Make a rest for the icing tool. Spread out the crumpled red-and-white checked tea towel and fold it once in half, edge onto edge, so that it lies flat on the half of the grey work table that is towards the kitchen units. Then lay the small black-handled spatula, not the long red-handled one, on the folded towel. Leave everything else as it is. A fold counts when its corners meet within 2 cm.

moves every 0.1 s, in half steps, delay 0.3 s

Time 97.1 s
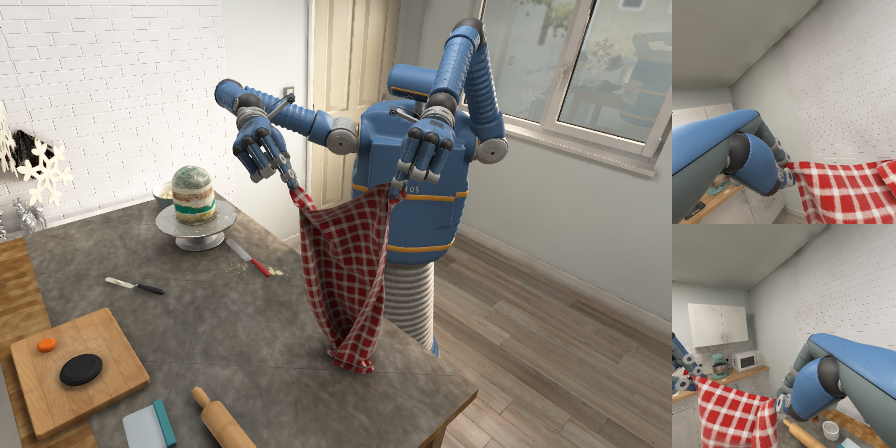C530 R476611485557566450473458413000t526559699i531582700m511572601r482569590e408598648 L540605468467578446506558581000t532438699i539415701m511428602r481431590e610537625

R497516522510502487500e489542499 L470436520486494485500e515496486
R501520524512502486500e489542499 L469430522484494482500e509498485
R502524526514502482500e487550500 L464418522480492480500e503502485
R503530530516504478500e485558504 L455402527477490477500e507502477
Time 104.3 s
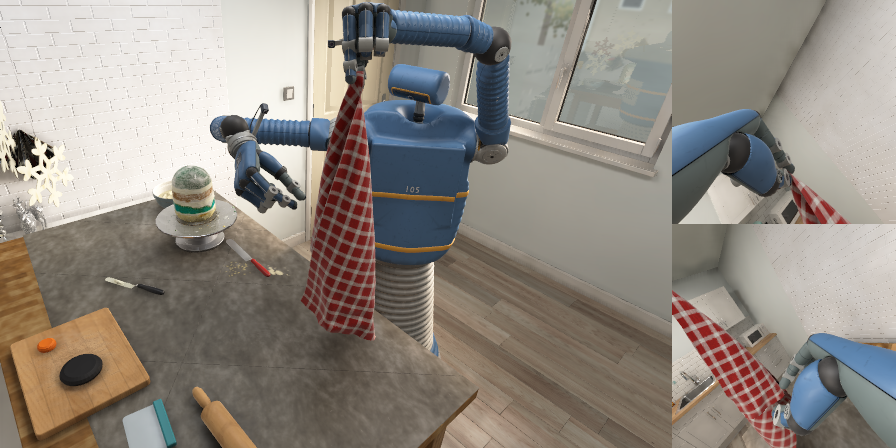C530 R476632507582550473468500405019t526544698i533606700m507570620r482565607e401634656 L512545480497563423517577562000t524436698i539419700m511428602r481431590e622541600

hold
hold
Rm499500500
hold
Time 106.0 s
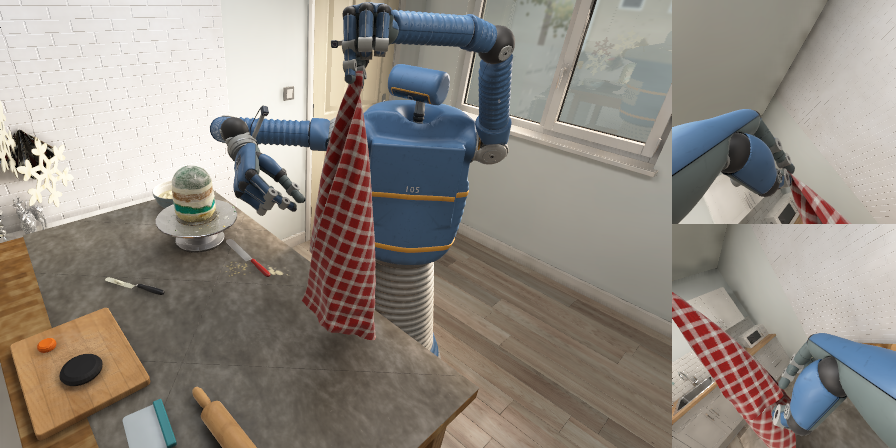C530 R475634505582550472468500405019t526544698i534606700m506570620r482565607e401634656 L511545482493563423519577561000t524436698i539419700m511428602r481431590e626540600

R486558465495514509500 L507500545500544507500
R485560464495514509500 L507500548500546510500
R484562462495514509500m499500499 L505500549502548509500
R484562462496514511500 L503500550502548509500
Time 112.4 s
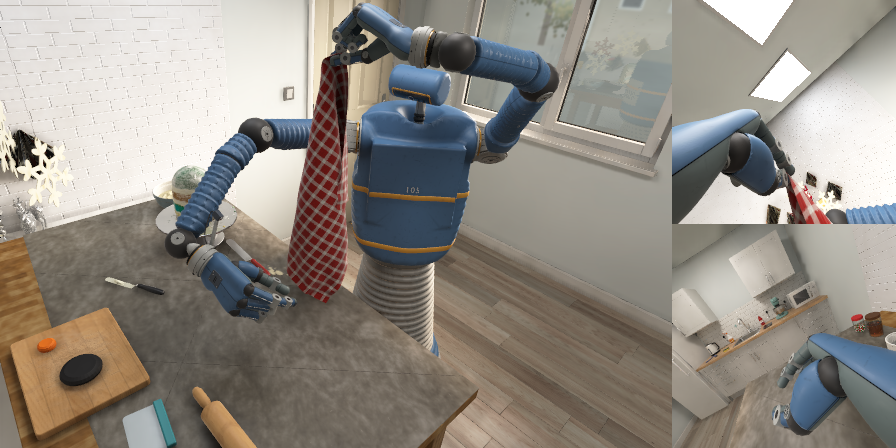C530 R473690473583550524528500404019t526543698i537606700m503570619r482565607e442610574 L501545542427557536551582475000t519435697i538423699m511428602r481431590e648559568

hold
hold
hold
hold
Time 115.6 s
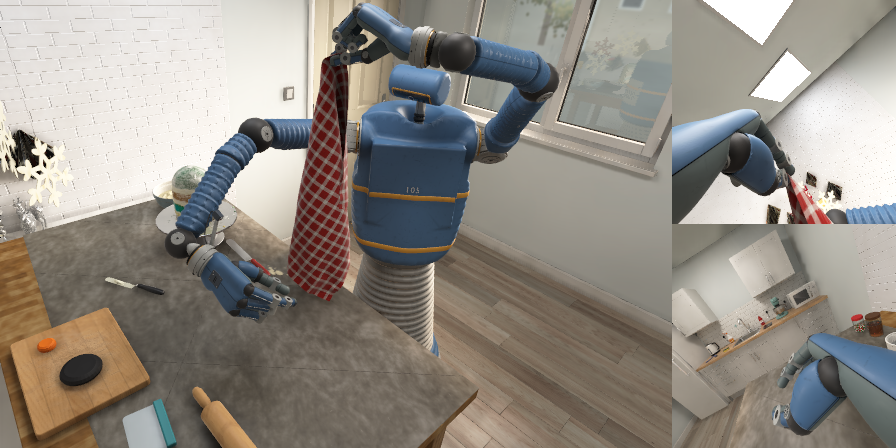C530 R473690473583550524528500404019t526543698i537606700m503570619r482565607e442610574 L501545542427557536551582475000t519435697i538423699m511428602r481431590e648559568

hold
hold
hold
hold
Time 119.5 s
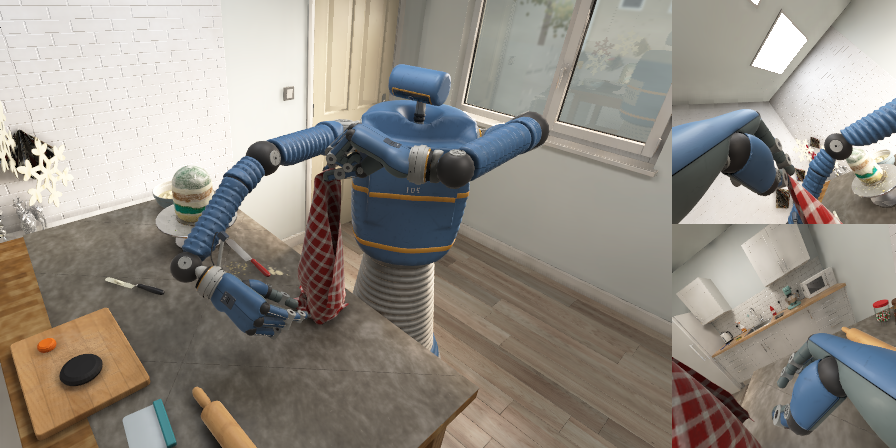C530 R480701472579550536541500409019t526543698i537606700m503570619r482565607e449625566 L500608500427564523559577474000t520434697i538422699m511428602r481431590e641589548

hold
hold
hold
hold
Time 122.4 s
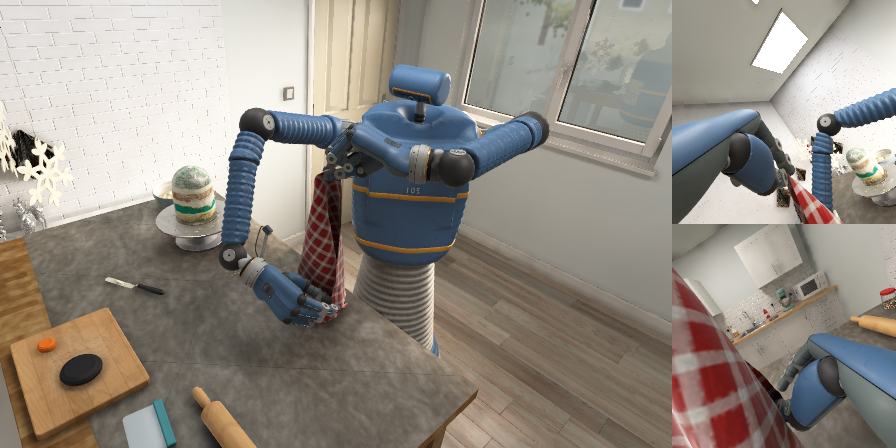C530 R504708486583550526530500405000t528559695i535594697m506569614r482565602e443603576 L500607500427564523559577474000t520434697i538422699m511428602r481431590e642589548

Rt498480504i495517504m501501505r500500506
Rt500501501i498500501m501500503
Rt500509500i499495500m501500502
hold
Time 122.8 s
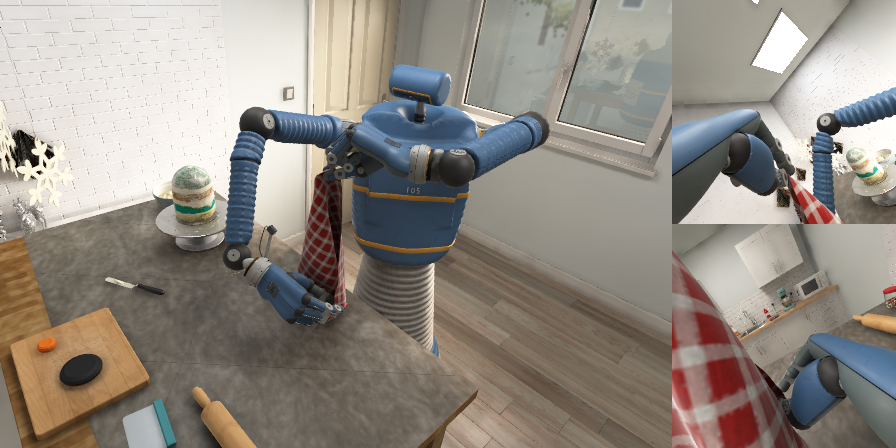C530 R507708487583550526530500405010t526550698i531602700m508570617r482564605e443602576 L500608500427564523559577474000t520434697i538422699m511428602r481431590e642589548

Rt500507500i500493500
Rt500505500i500494500m501500500
Rt500505500i500494500
Rt500505500i500493500
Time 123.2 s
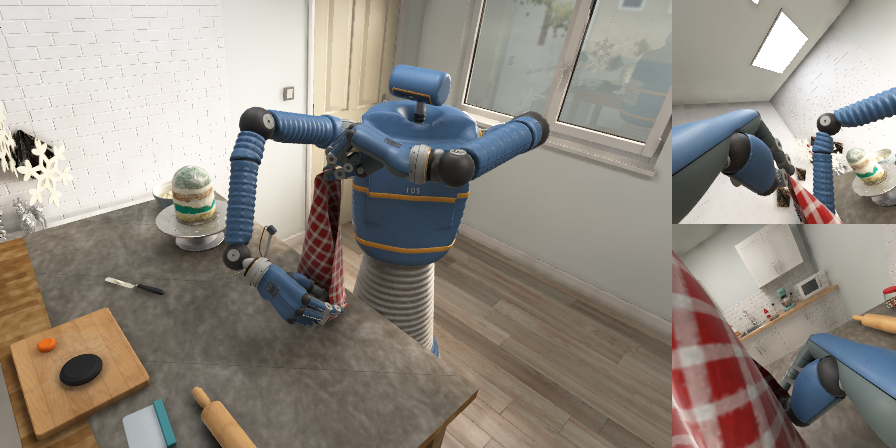C530 R506708487583550526530500405003t526556698i530599700m510570619r482565606e443602576 L500608500427564523559577474000t520434697i538422699m511428602r481431590e642589548

Rt500505500i500494500
Rt500505500i501493500
Rt500505499i501493499
Rt500507499i501492498
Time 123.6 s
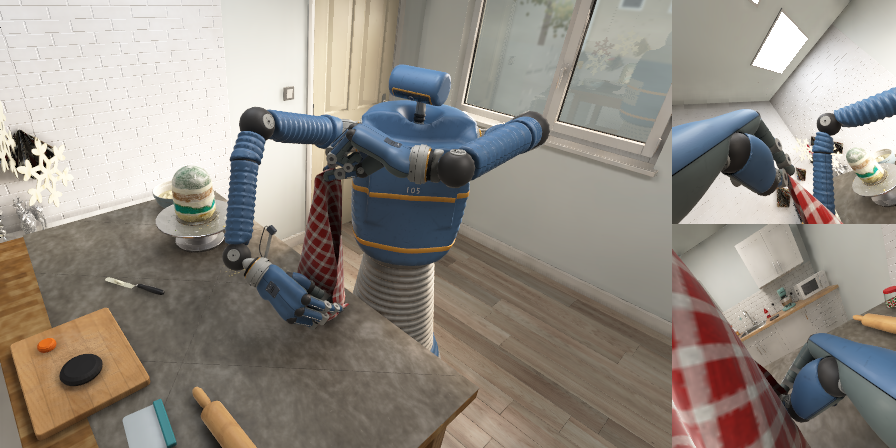C530 R506708487583550526530500405000t527562698i530591701m511570619r482565606e443602576 L500608500427564523559577474000t520434697i538422699m511428602r481431590e642589548

Rt500508498i501491498
Rt501517494i503482494m500500496r500501496
Rt502525490i505473490m500499495r500500495
Rt502529489i505471489m500499495r500500495
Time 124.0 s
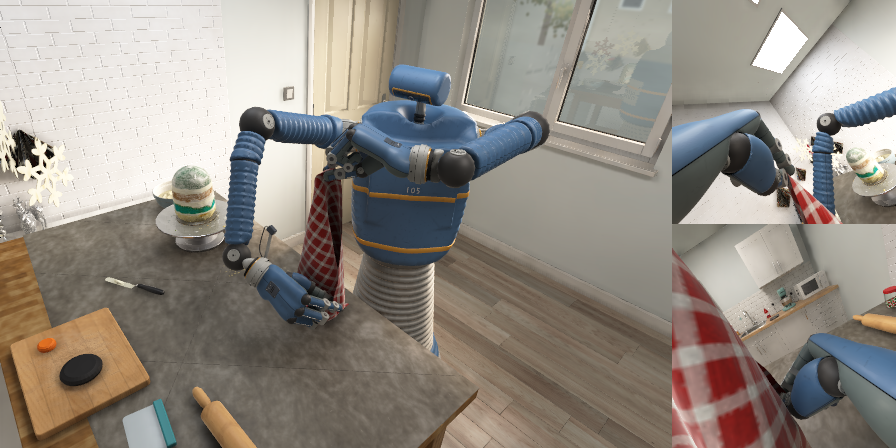C530 R506708487583550526530500405000t527563699i530589701m511570619r482565606e443602576 L500608500427564523559577474000t520434697i538422699m511428602r481431590e642589548

Rt502529490m500500495r500500495
Rm500500495r500500495
Rm500500495r500501496
Rm500500495r500501496
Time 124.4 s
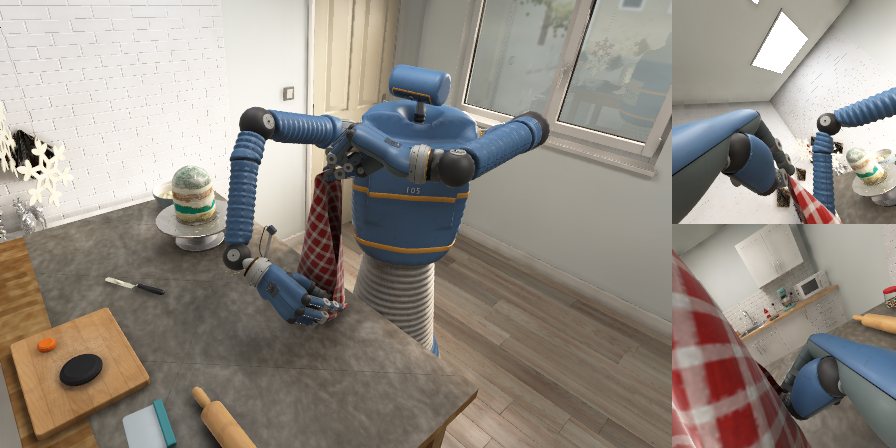C530 R506708487583550526530500405000t527562699i530587701m511569614r482565601e443602576 L500608500427564523559577474000t520434697i538422699m511428602r481431590e642589548

Rm501500495r500501496
Rm501500495r500501496
Rm500501496r500501496
Rm500501497r500502497
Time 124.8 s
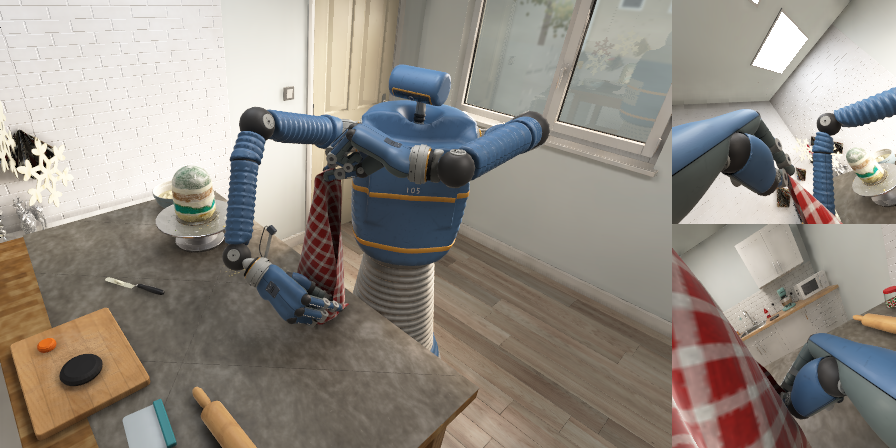C530 R506708487583550526530500405000t527563699i530587701m511569608r482566595e443602576 L500608500427564523559577474000t520434697i538422699m511428602r481431590e642589548

R501496502m500502498
Rm500502498r500502499
hold
hold
hold
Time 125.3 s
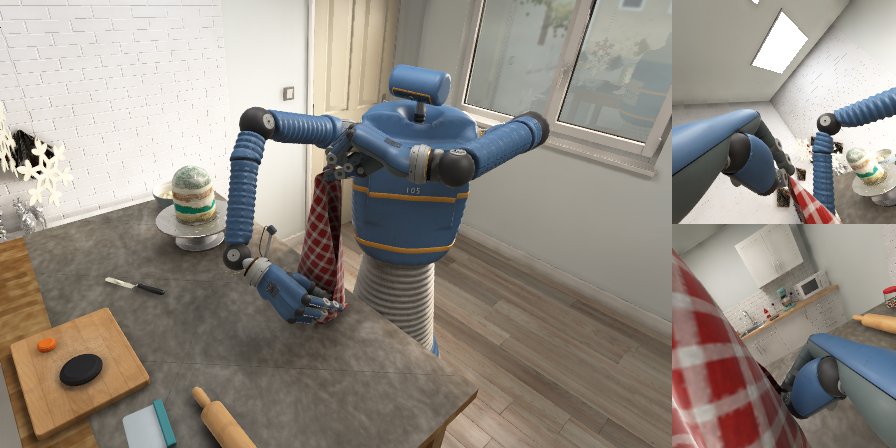C530 R506708487583550526530500405000t527563699i530587701m511571602r481568591e443602576 L500608500427564523559577474000t520434697i538422699m511428602r481431590e642589548

R497490502498500501500 L503492508
R492482503497502502500 L503488510500498500500
R482466503495504506500 L501478517503494500500
R474452505493506508500 L501468524504490499500
R461434505490506510500e492458526 L498454534506488501500
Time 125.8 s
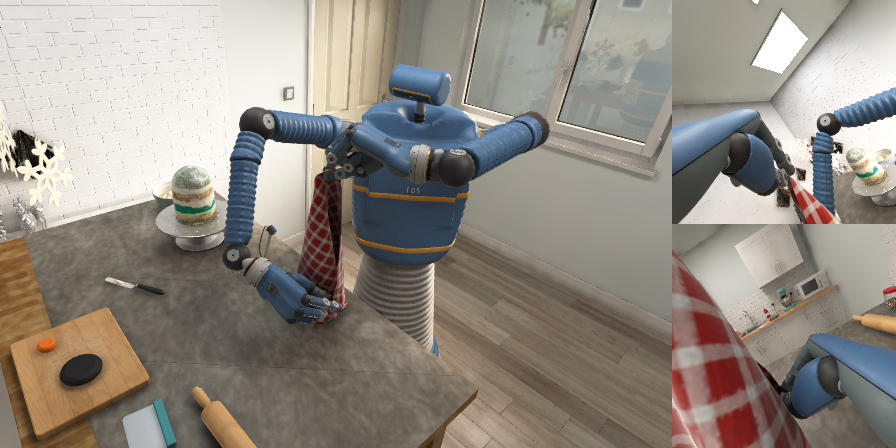C530 R506708487583550526530499405000t527563699i530587701m511572601r481569590e443602576 L500607500427564523559577474000t520434697i538422699m511428602r481431590e642589548

R451420505487508513500e490450536 L499442541506486501500
R438404505484508515500e488438550 L497434548508482501500
R431390505482510516500e486432561 L496426554511480501500
R422380507481512517500e487430568 L496422561511478501500
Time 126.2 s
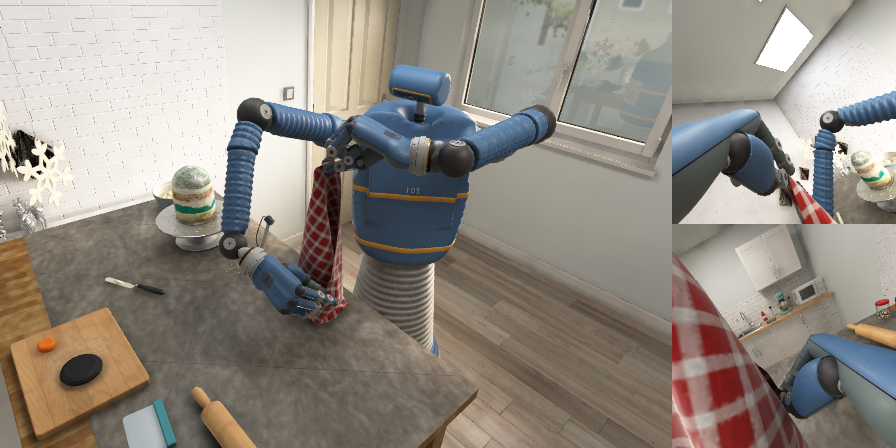C530 R501701487581555521527497404000t527563699i530587701m511572601r481569590e441596581 L499603503426564521560577479000t520434697i538422699m511428602r481431590e646584550

R419376507479512519500e489432571 L496420564511476501500
R416374506479512519500e492436569 L497422565511476501500
R417376503479510519500e497442565 L497426565511476501500
R414376503479510519500e499448561 L499432564511476501500i497521491
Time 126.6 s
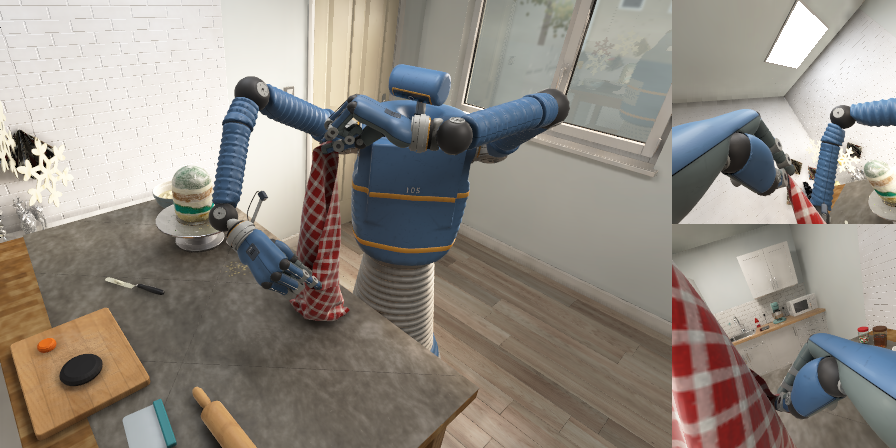C530 R491687487578562511522490403000t527563699i530587701m511572601r481569590e438583593 L498593510424562517561578489000t519434697i538422699m511428602r481431590e654574555

R416378502479510519500e502454559 L500438563511478501500
R414378503481512517500e504458555 L500444563511478501500
R414378503481512517500e506462551 L502448564511478501500
R414380503479512519500e507466548 L500454566511478501500
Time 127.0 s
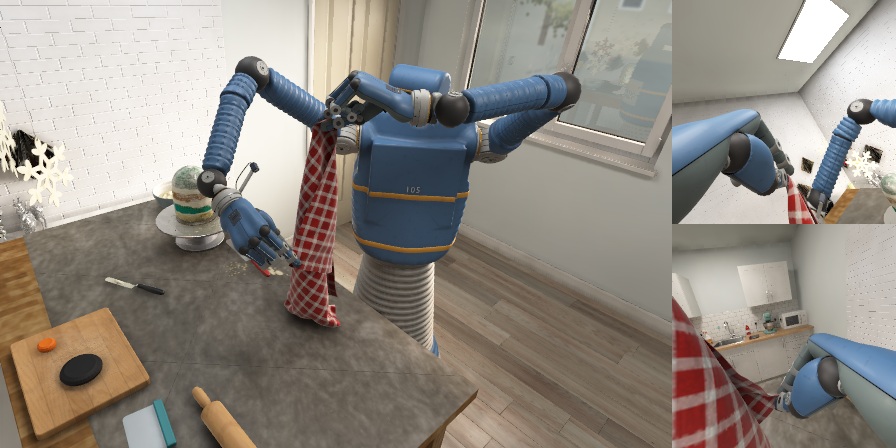C530 R475666487570571496515479403000t527563699i530587701m511572601r481569590e436571608 L496580521421561509562579505000t517434697i534421699m511428602r481431590e663564562

R414380503479512519500e507470545 L501458567511478501500
R415380505479512519500e507472545 L499466564511478501500
R416380506479514519500e509474544 L498470562511478501500
R416378509479514519500 L494480560513478500500
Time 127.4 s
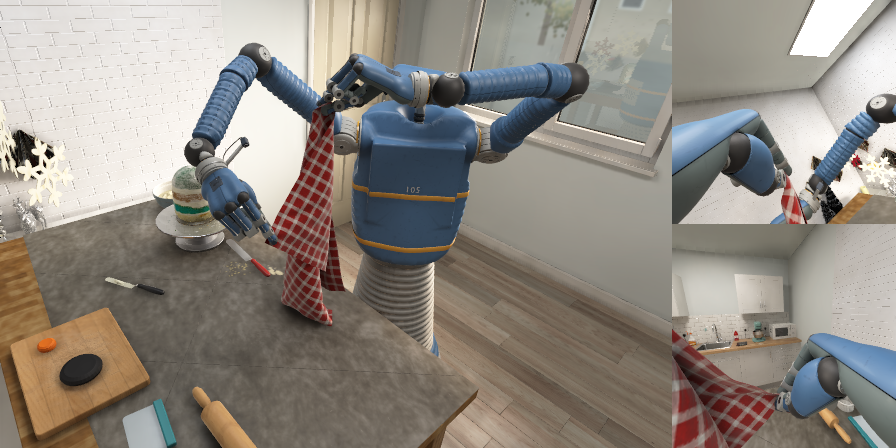C530 R460647486562576482511469406000t527563699i530587701m511572601r481569590e436563620 L496572530420560503560578518000t515434697i532420699m511428602r481431590e670559568

R419378512477514520500 L492486559513478500500
R420378514477514520500 L489492559511478501500
R419378517477514520500e517476532 L487496558511478501500e469534466
R421380518477514520500e550454507 L484500558511478501500e459520476
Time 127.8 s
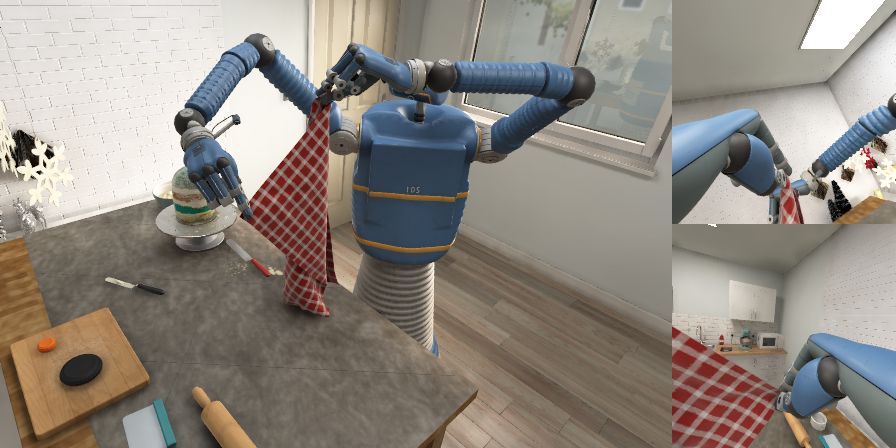C530 R445629486552579468507459409000t527563699i530587701m511572601r481569590e438557631 L494568540420560496556577531000t515434697i532420699m511428602r481431590e675561567

R423380521476514521500e581438483 L481502555514476502500e450502491
R423380524474516522500e594436471 L479504554514476502500e441488502
R424382526475516524500e591444468 L476508554514474502500e431476512
R424386528475516524500e581456468 L473508554513472500500e423468521
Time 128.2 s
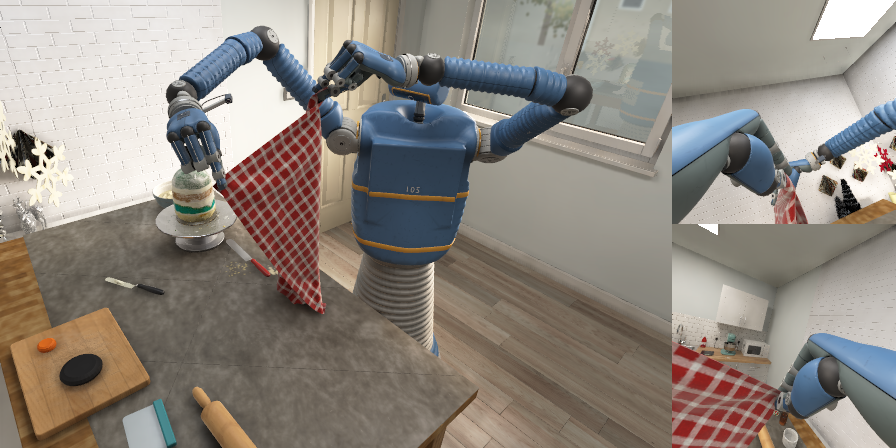C530 R431610488541579455505448415000t527563699i530587701m511572601r481569590e441552640 L492568548421560490551574543000t515434697i532420699m511428602r481431590e672566562

R424390528475516524500e568466468 L469510554514472499500e418462531
R429400529477516523500e555476470 L468510550514474499500e416462535
R437412526479516521500e542484473 L469512544513476500500t513476492e420464537
R450428521482514516500e529490475 L475510537510480500500e429470532
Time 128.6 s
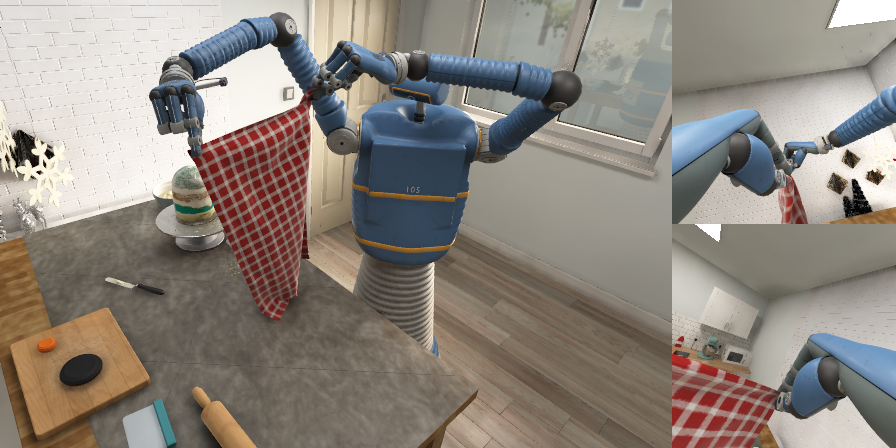C530 R419594490528576442505438422000t527563699i530587701m511572601r481569590e456541639 L488569554422560484544571555000t515434697i532420699m511428602r481431590e664564563

R461442515485510514500e517496477 L482506529507484500500e439476529
R472458509489508511500e506500478 L490502523506488498500e451482522
R480470507e500504480 L493500518e462490516
R490484503495504504500 L498500514503496498500e473496508
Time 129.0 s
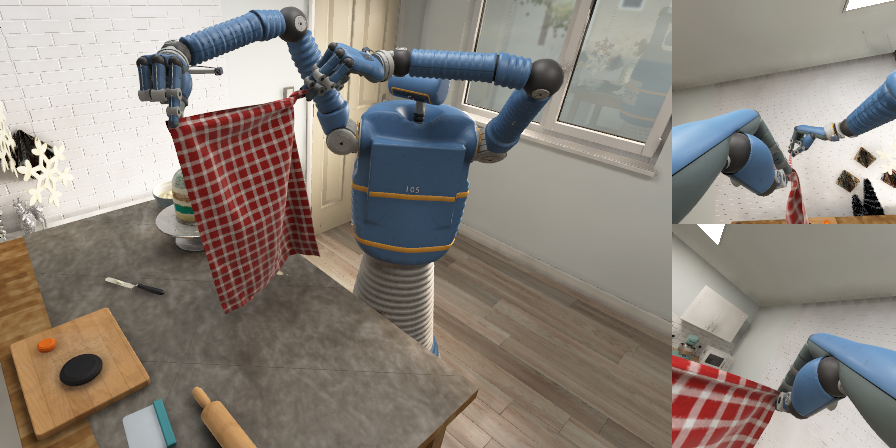C530 R406577495513570430507429430000t527563699i530587701m511572601r481569590e465537638 L482572561425561477534566567000t515434697i532420699m511428602r481431590e652557569

hold
R499496498498502501500
L506496508500502500500
hold
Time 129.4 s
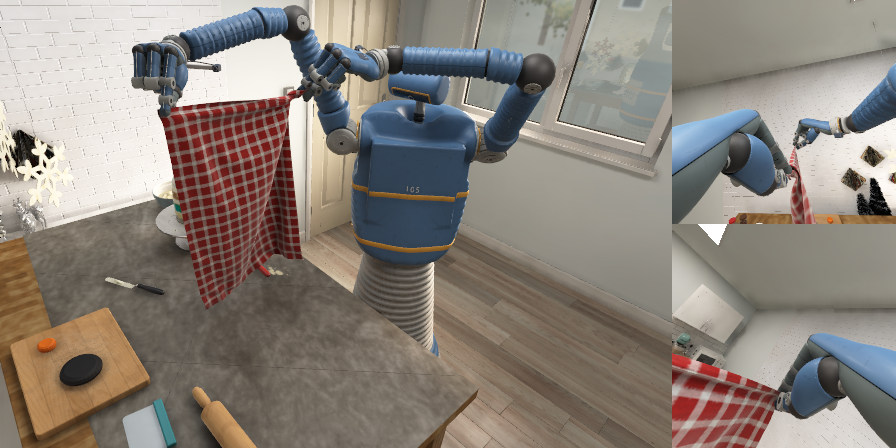C530 R402572496509567427508426433000t527563699i530587701m511572601r481569590e468535638 L480572563426562474530565570000t515434697i532420699m511428602r481431590e647555572

hold
hold
hold
hold
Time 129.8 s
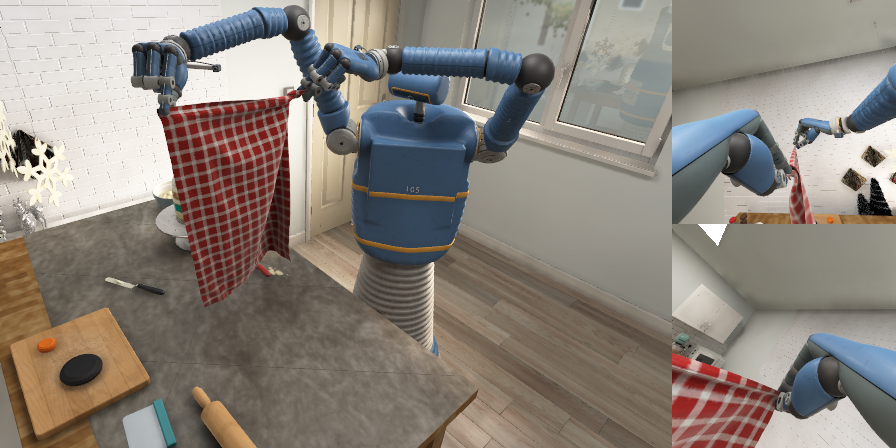C530 R402572496508567426508426434000t527563699i530587701m511572601r481569590e468535638 L480573563426562474530565570000t515434697i532420700m511428602r481431590e647555572

hold
hold
hold
hold
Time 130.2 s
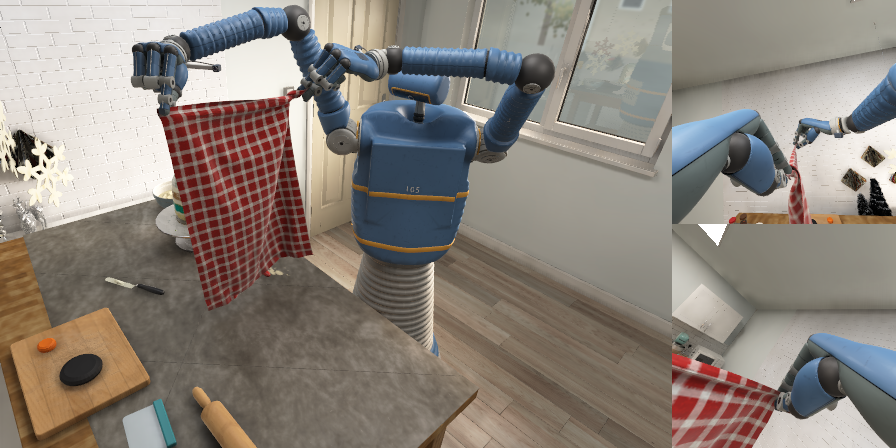C530 R402572496508567426508426434000t527562699i530587701m511572601r481569590e468535638 L480573563426562474530565570000t515434697i532420700m511428602r481431590e647555572

hold
hold
hold
hold
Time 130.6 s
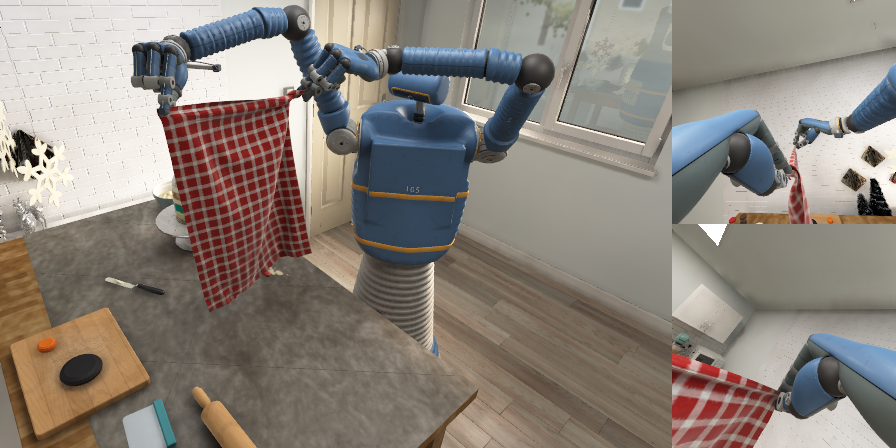C530 R402572496508567426508426434000t527562699i530587701m511572601r481569590e468535638 L480573563426562474530565570000t515434697i532420700m511428602r481431590e647555572

hold
hold
hold
hold
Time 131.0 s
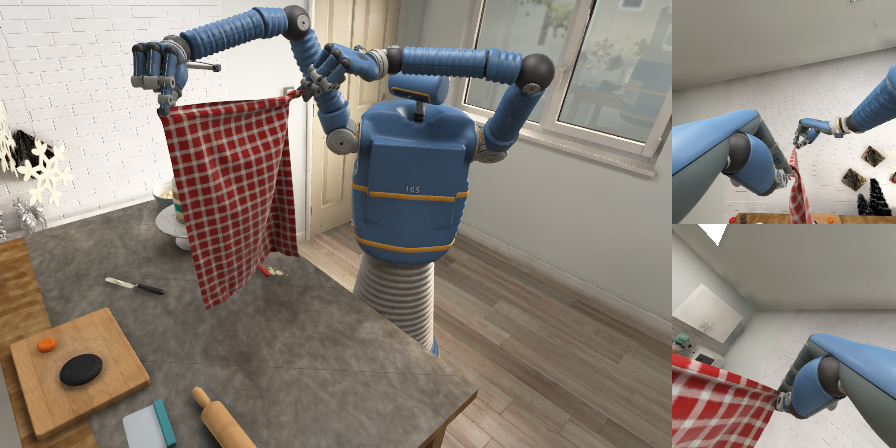C530 R402572496508567426508426434000t527562699i530587701m511572601r481569590e468535638 L480573563426562474530565570000t515434697i532420700m511428602r481431590e647555572

hold
hold
hold
hold
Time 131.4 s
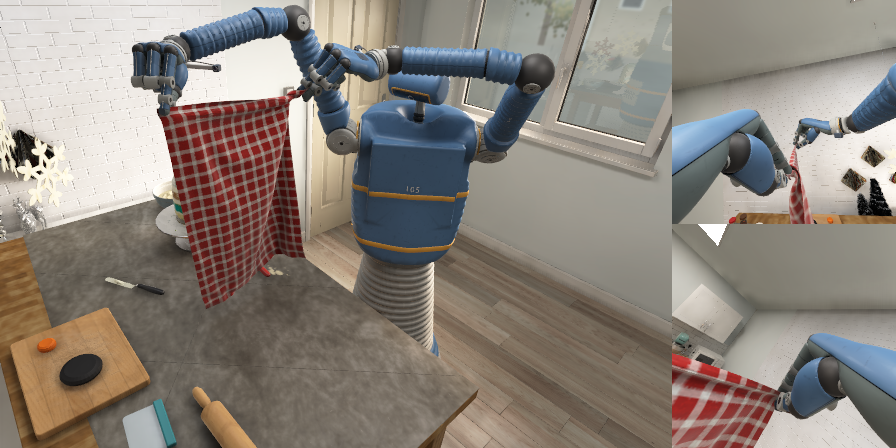C530 R402572496508567426508426434000t527562699i530587701m511572601r481569590e468535638 L480573563426562474530565570000t515434697i532420700m511428602r481431590e647555572

hold
hold
hold
hold
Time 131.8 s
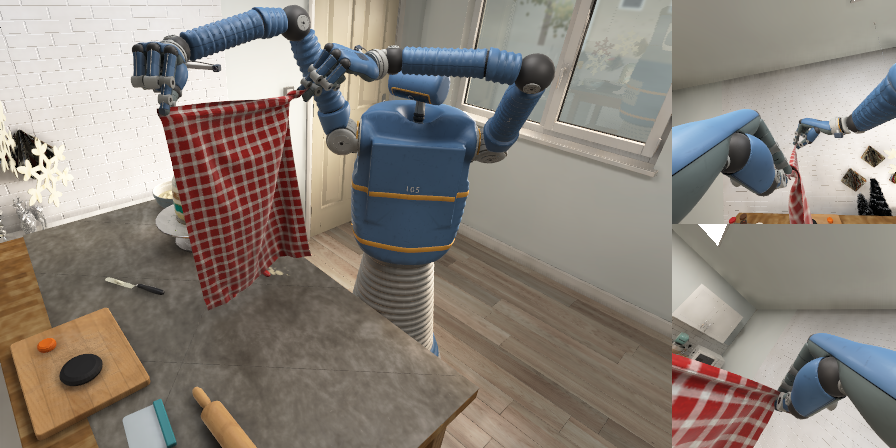C530 R402572496508567426508426434000t527562699i530587701m511572601r481569590e468535638 L480573563426562474530565570000t515434697i532420700m511428602r481431590e647555572

hold
hold
hold
hold
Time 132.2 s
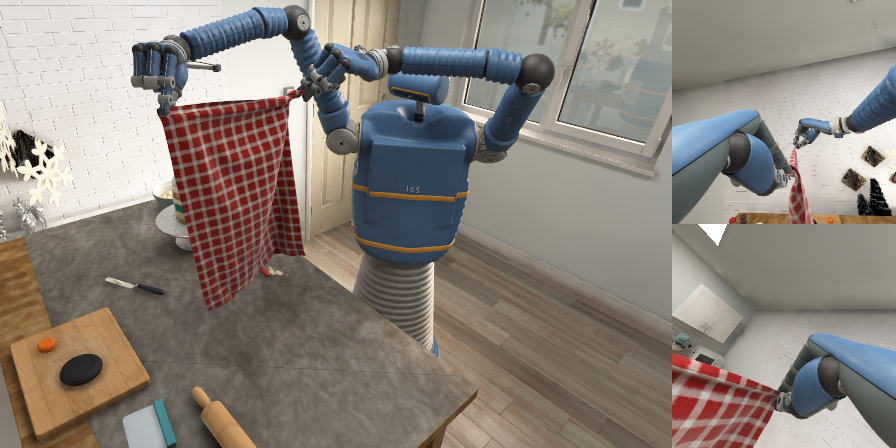C530 R402572496508567426508426434000t527562699i530587701m511572601r481569590e468535638 L480573563426562474530565570000t515434697i532420700m511428602r481431590e647555572

hold
hold
hold
hold
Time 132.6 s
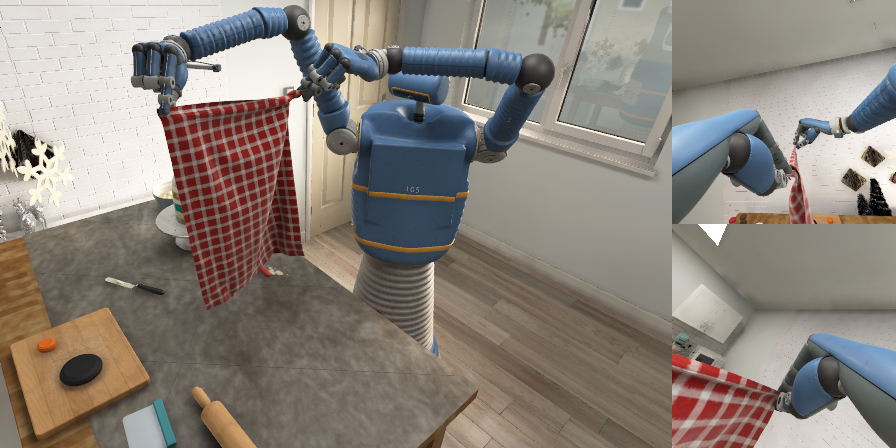C530 R402572496508567426508426434000t527562699i530587701m511572601r481569590e468535638 L480573563426562474530565570000t515434697i532420700m511428602r481431590e647555572

hold
hold
hold
hold
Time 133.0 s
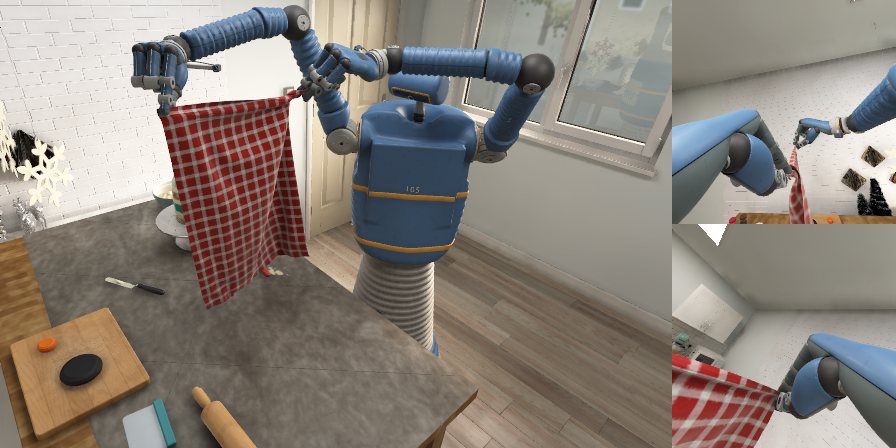C530 R402572496508567426508426434000t527562699i530587701m511572601r481569590e468535638 L480573563426562474530565570000t515434697i532420700m511428602r481431590e647555572

hold
hold
hold
hold
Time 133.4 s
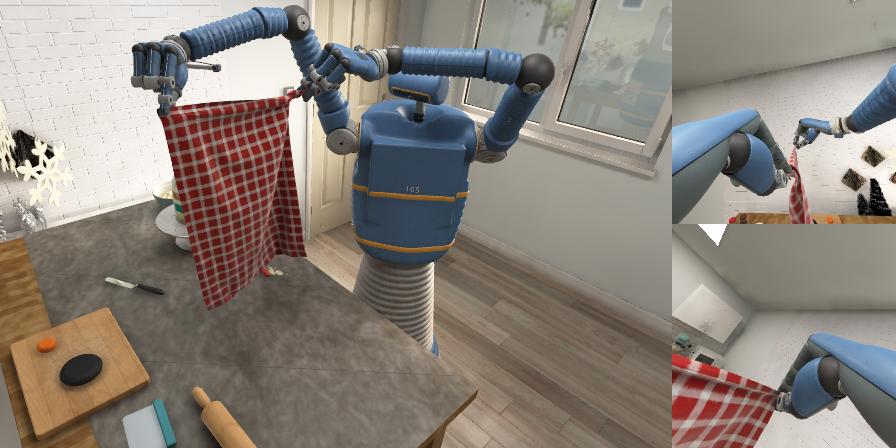C530 R402572496508567426508426434000t527562699i530587701m511572601r481569590e468535638 L480573563426562474530565570000t515434697i532420700m511428602r481431590e647555572

hold
hold
hold
hold
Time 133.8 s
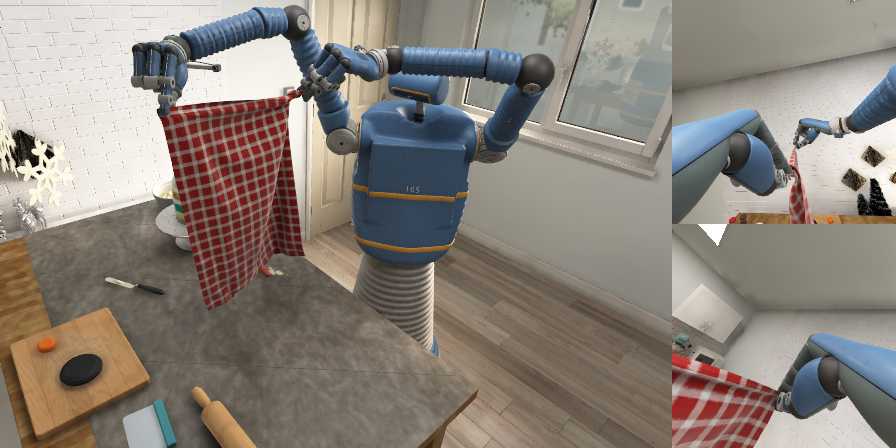C530 R402572496508567426508426434000t527562699i530587701m511572601r481569590e468535638 L480573563426562474530565570000t515434697i532420700m511428602r481431590e647555572

hold
hold
hold
hold
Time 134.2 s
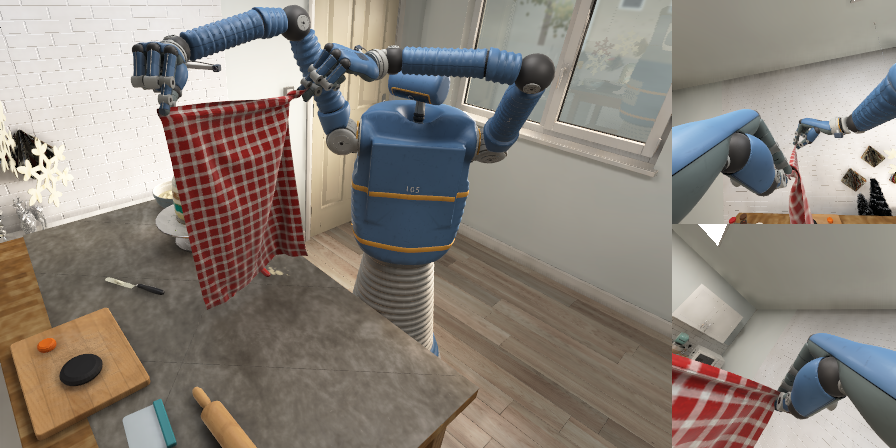C530 R402572496508567426508426434000t527562699i530586701m511572601r481569590e468535638 L480573563426562474530565570000t515434697i532420700m511428602r481431590e647555572

hold
hold
hold
hold
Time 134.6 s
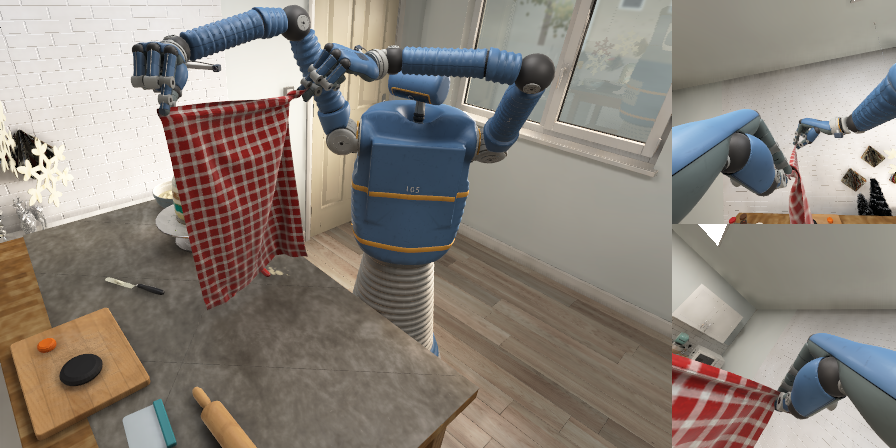C530 R402572496508567426508426434000t527562699i530586701m511572601r481569590e468535638 L480573563426562474530565570000t515434697i532420700m511428602r481431590e647555572

hold
hold
R505504494e495508471 L510498503
R511506489e504506462 L516502498502500499500
R523512477e517506444 L525508486
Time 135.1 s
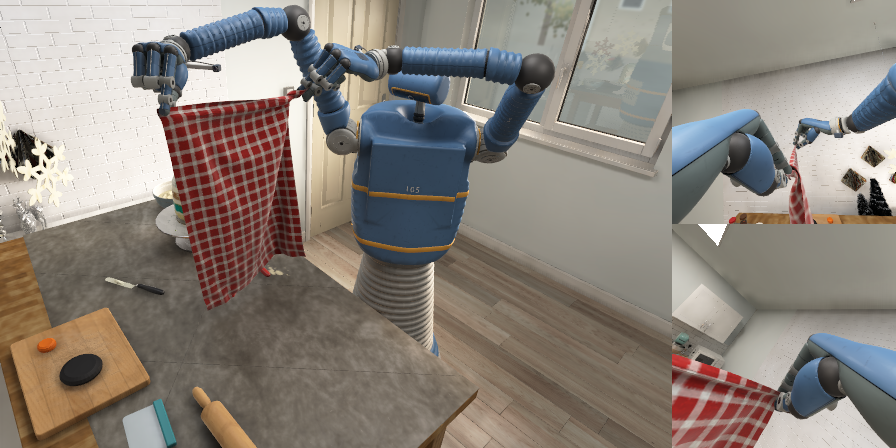C530 R402572496508567426508426434000t527562699i531586701m511572601r481569590e468535638 L480573563426562474530565570000t515434697i532420700m511428602r481431590e647555572

R533518467e527506434 L535514476502498496500
R546528455e529506432 L546522462502498496500
R557536443 L555530450502496493500
R564544433 L565538440504494492500
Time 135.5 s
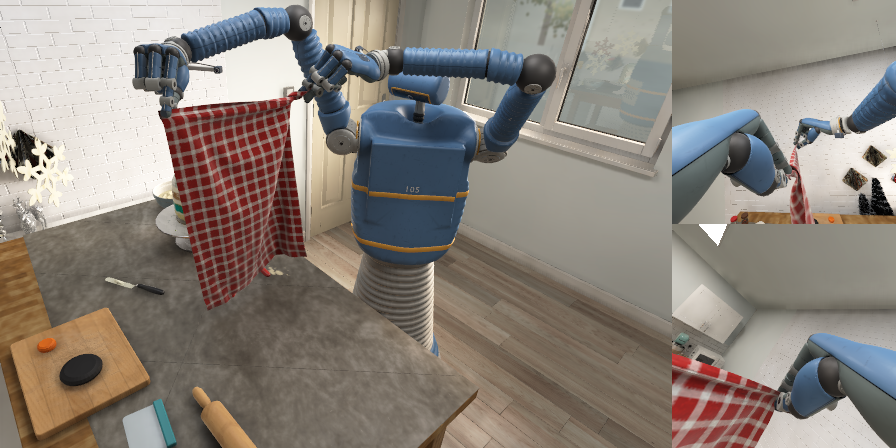C530 R404573494508567426508426434000t527562699i531586701m511572601r481569590e470535635 L481573561426562474530564571000t515434697i532420699m511428602r481431590e648555571

R571550425 L568546435504494492500
R573556421503500500500 L574552428505492491500e552528473
R575562417e516518429 L576558424505492491500e554534471
R578564415e517522424 L577562420505492491500e554536471
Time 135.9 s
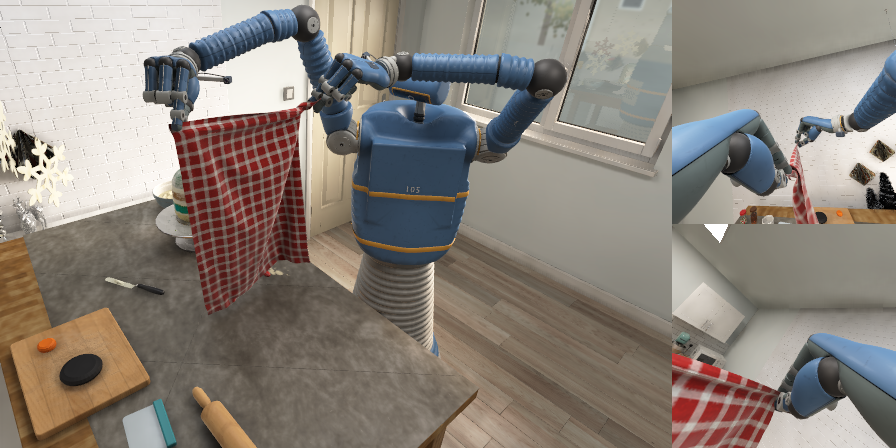C530 R413579485508567426508426434000t527562699i531586701m511572601r481569590e476534628 L490579552429565472529563572000t515434697i532420699m511428602r481431590e654557569

R581568412e517526421 L581562418505492491500e556536475
R580568411e517528421 L582566417506490488500e556536477
R582568409 L583564418506490488500e554536479
R582570409500502500500 L585568417506490488500e554536481
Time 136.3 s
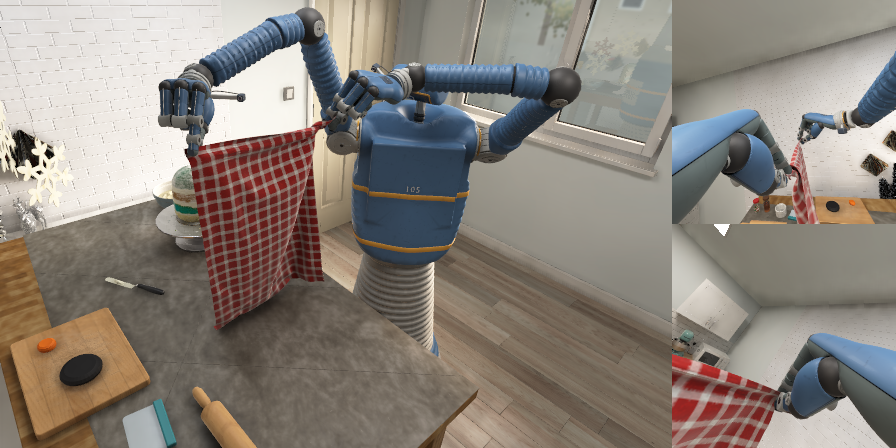C530 R424589472508568427508427432000t527562699i531586701m511572601r481569590e480536620 L501588539433568471528560575000t515434697i532420699m511428602r481431590e664562565

R583570408 L585566414506490488500e554538481
R585570407 L586568411506490488500e553538484
R587572406500500500500 L587568410506490488500e552540485
R587572406 L587570410507488490500e550540487
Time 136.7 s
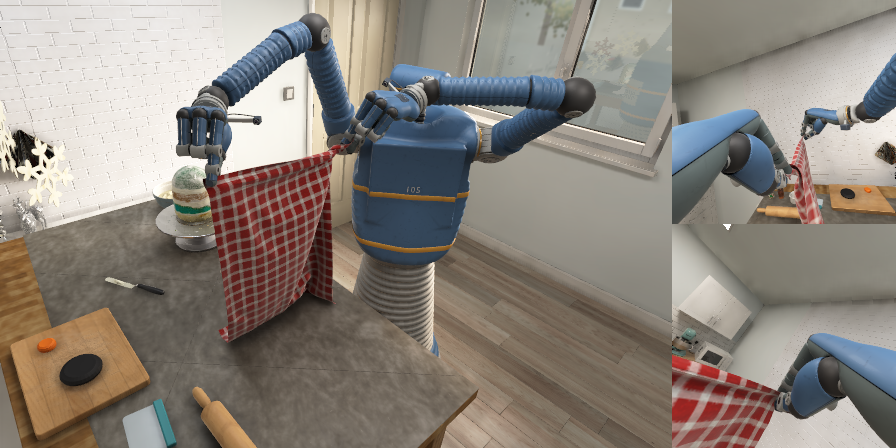C530 R437599458508568427508427432000t527562699i531586701m511572601r481569590e484539610 L514599525438572469527557578000t515434697i532420700m511428602r481431590e674567561

R587572406 L587570410507488490500e549540488
R587572406500502500500 L587568413507488490500e546540487
R585572407 L589568412504490489500e543540490
R583574408 L587570413504490489500e540540490
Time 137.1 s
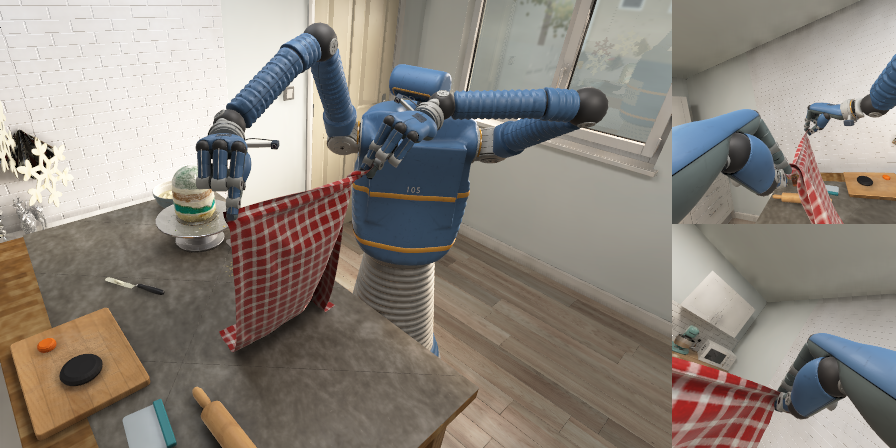C530 R451611443508569428508427432000t527562699i531586701m511572601r481569590e489544598 L527611510443576468525553581000t515433697i532420700m511428602r481431590e683573559

R583576411 L585576414504488489500e534540489
R577586416 L579582419506488488500e526542485
R573592421500500500500 L574590423506488488500e519544483
R567602426 L569600429506488488500e513546480
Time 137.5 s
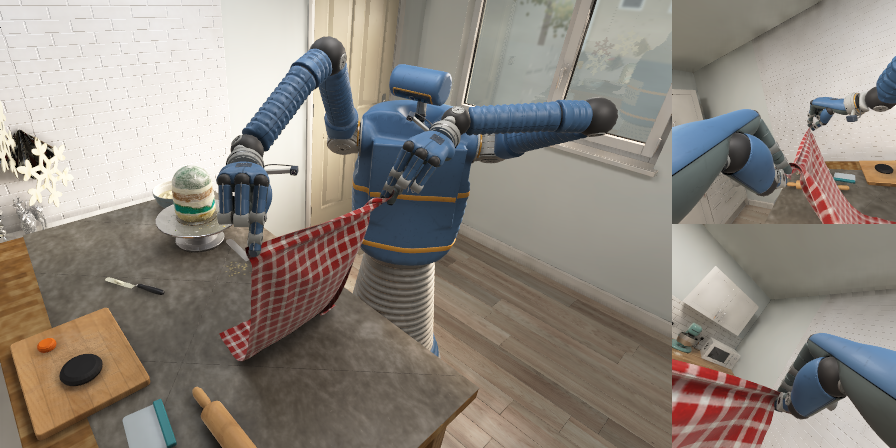C530 R464622428508569428508428431000t527562699i531586701m511572601r481569590e496551586 L540622495449579467522550584000t515433697i532420700m511428602r481431590e692579558

R560610431 L564606436506488488500e506548478
R560616437 L562612440506486488500e502550476
R556618439 L561614441506486488500e498554474
R555620440 L559618442506486488500e496552475
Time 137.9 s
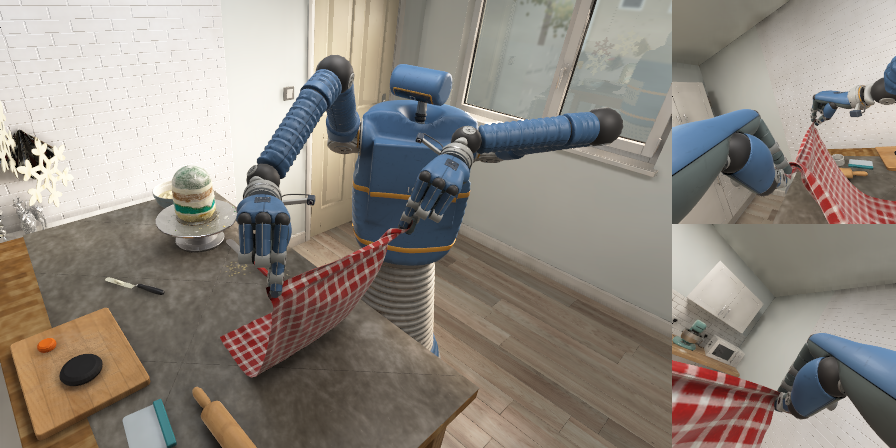C530 R476637415509570429508429430000t527562699i531586701m511572601r481569590e501562574 L551637482456583466520546587000t515433697i532420700m511428602r481431590e696586556

R555620440500502500500 L559620445506486488500e492556473
R555622440 L557620443506488488500e491554475
R553620441 L557620443506488488500e488554474
R555620443 L557618443507488490500e486554475
